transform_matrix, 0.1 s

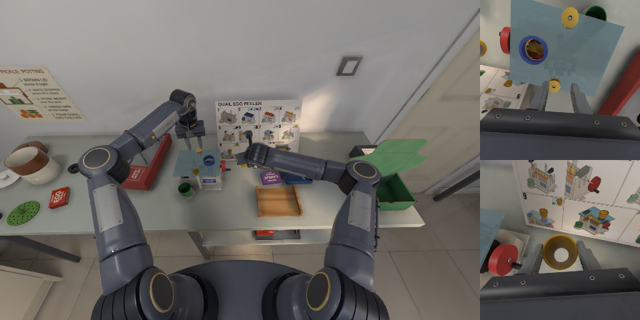R 616 -18 906, 60 22 -77, 33 -94 0, 57. L 621 198 976, 0 0 -100, -16 99 0, 37. Base. Camera 52 -1 1561, 64 0 -77, 0 -100 0
right matrix: 0.724 0.333 0.603 0.616 0.254 -0.943 0.215 -0.018 0.641 -0.003 -0.768 0.906; gripper: 0.057
left matrix: -0.986 -0.164 -0.005 0.621 -0.164 0.986 -0.002 0.198 0.005 -0.001 -1.000 0.976; gripper: 0.037
base: 0.000 0.000 0.000

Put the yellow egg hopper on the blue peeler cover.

right matrix: 0.719 0.355 0.598 0.610 0.271 -0.935 0.229 -0.009 0.640 -0.003 -0.768 0.955; gripper: 0.054
left matrix: -0.986 -0.164 -0.007 0.583 -0.164 0.986 -0.004 0.221 0.007 -0.002 -1.000 0.984
